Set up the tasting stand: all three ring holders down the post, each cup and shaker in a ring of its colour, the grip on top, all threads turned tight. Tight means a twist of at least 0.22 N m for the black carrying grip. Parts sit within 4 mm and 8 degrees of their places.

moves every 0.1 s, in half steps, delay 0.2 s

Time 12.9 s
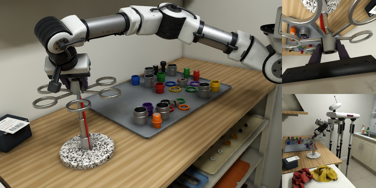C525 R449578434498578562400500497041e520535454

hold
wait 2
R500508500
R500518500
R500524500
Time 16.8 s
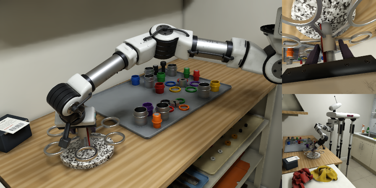C525 R449616434497577563400500496054e516551455

R500446503
R502414504
R505402509
R510406516496502499500
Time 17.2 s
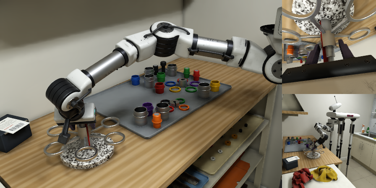C525 R449611434497577563400500496054e517548455

R517422526496506499500
R525442540493512499500
R532460553492518501500
R543480572490524500500
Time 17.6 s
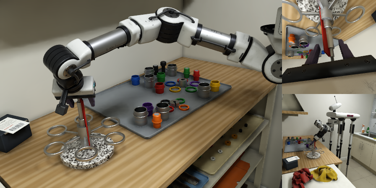C525 R451592437499579562400500498054e520538459

R552498586487528500500
R555510595486530502500
R557518596485530503500
R559522597485530503500
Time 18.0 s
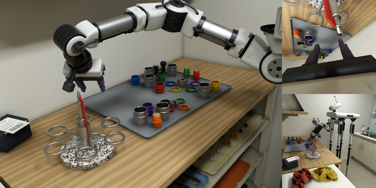C525 R459587451507583555401500514054e527533473

R557524599483530505503
R557524599485530506500
R556522597485532506505
R555522595487532507500
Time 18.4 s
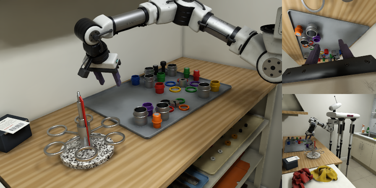C525 R471592472515589543406499535054e539532494

R556522597487530507503
R556522597487530507500
R554522599488530509500
R554522596488530509500
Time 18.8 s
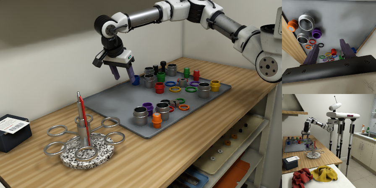C525 R483596492519594530416499555061e555534510

R553522598489530511505
R553522598489530511500
R554522599490530513500
R553520598490530513500
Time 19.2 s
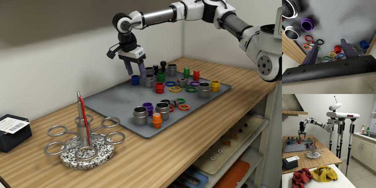C525 R494601512517597517431500572066e573537521

R552520599493532512500
R552522599493530512500
R552522599492530514500
R552522599493530515500
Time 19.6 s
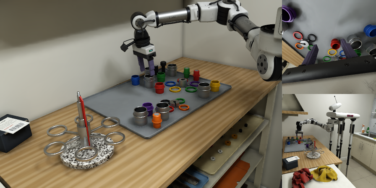C525 R505605533511599507448500586066e589542527

R552520599496530515500
R552520599496530515500
R552520602496530515500
R552518602498530516500
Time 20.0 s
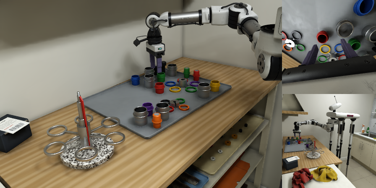C525 R516610554501600500468500595066e602547530

R552516602498530516500
R552514602499530514500
R550514601500530516500
R545512594502528514500
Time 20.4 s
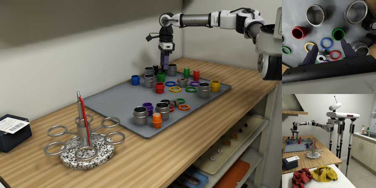C525 R527614575490599499489500599066e611553531

R543510585501522511500
R532506563502514507500
R522504543
R511502521
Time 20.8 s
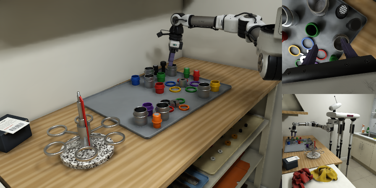C525 R537616595480598501509501600066e613559531

hold
hold
R498498499500500500500
R499502502
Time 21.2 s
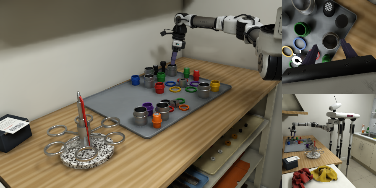C525 R540617601479598503512500599066e612560532

R496516505
R495532506
R496536505
R499532502500500500473
R500518500
